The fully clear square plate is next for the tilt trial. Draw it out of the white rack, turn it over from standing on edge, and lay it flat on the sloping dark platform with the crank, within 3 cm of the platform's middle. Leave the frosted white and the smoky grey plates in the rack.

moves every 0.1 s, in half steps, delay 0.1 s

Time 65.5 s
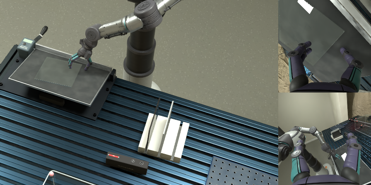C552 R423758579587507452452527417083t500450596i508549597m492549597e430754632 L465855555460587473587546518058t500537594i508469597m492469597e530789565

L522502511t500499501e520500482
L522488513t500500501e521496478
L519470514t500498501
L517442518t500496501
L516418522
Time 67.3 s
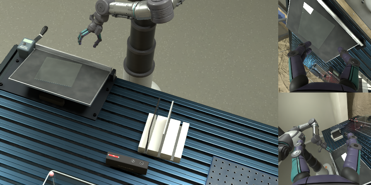C552 R423758579587507452452527417083t500450596i508549597m492549597e430753632 L475829564460587472587546518053t500533596i508469597m492469597e539771555

done
